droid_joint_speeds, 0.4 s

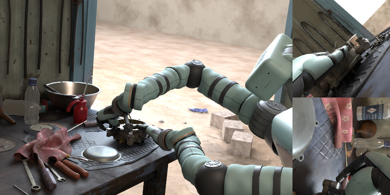R joints 126 83 -95 103 96 -119 96, 641 -407 46, -23 -57 -79, 92 -39 1, 7, tips 15 27 103, 13 56 106, 5 38 53. L joints 114 0 -74 72 24 -46 85, 530 -366 8, 33 -53 -78, -42 66 -62, 20, tips 58 -74 73, 26 -103 95, 5 -109 102. Torso joints 18. Camera 803 1079 545, -18 -95 -25, -98 16 9

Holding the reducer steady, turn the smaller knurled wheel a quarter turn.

[0.01, -0.02, 0.00, -0.01, 0.02, -0.02, 0.01, 0.83, 0.000, 0.000, 0.000, 0.000, 0.000, 0.000, 0.000, 0.000, 0.000, 0.00, 0.00, 0.00, 0.00, 0.00, 0.00, 0.00, 0.94, 0.000, 0.000, 0.000, 0.000, -0.001, 0.003, 0.000, 0.000, 0.000, 0.000]
